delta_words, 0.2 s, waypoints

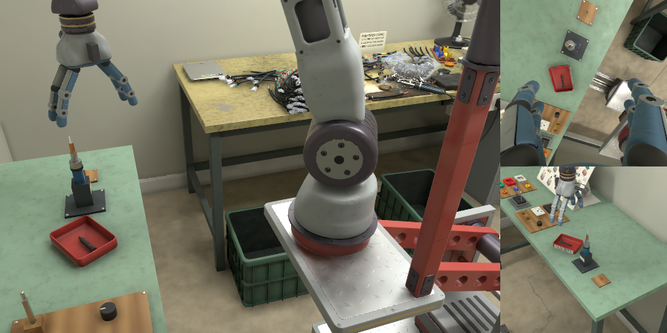R -310 348 797, 0 100 -1, 73 0 69, 126, tips 19 -74 147, 18 74 147, -18 74 147, -18 -74 147. Camera 613, 0 52 85, 100 0 0

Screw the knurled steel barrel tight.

done
